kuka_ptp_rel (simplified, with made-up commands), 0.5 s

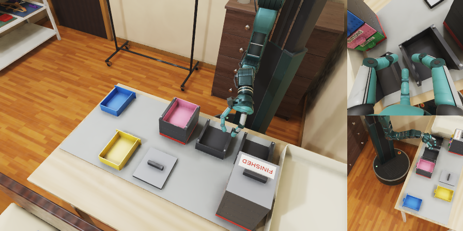R joints -38 -2 124 18 -49 143, 434 292 113, 54 32 -78, -29 -80 -53, 37, tips 0 -27 152, 23 13 153, -23 13 153. Torso joints 691. Base. Camera 947 693 900, -33 -57 -76, -87 49 1

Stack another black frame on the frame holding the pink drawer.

PTP_REL {A1 -0.32, A2 -0.31, A3 -3.59, A4 3.60, A5 4.05, A6 -3.11}
GRIP(36.8)
